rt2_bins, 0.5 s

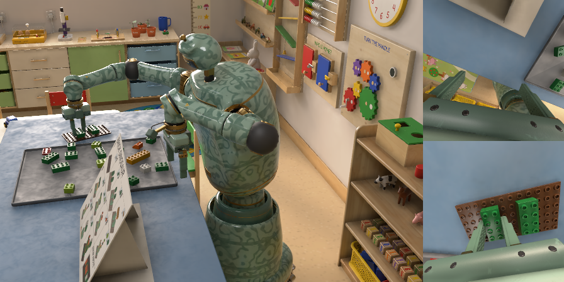R 597 -411 22, 0 0 -100, -99 -17 0, 31. L 392 301 163, 0 0 -100, 0 -100 0, 110. Base. Camera 818 1598 893, -35 -83 -43, -92 39 0

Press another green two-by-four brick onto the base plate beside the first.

0 128 128 141 128 128 128 255 128 128 128 128 128 128 0 128 128 128
